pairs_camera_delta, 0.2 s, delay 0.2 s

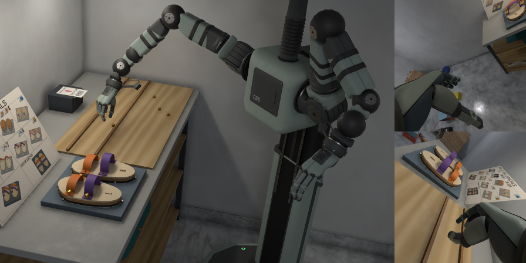R -351 -56 2022, -9 88 47, -53 36 -77, 13, tips 13 22 104, 13 57 105, 5 37 62, -9 34 55. L 288 149 1359, -9 87 49, 82 -21 53, 81, tips 13 10 103, 18 -89 104, 3 -90 105, -11 -90 102. Base. Camera 1051, 9 -87 -48

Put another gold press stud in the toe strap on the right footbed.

R: position x=+5 y=-11 z=+94 rotation rx=+1.5 ry=-16.1 rz=-8.9 thumb thumb_x=+0 thumb_y=+0 thumb_z=+0 index index_x=+0 index_y=+0 index_z=+0 middle middle_x=+0 middle_y=+0 middle_z=+0 ring ring_x=+0 ring_y=+0 ring_z=+0 | L: position x=+0 y=+0 z=+0 rotation rx=+0.0 ry=+0.0 rz=+0.0 | base forward=+0 left=+0 turn_left=+0.0
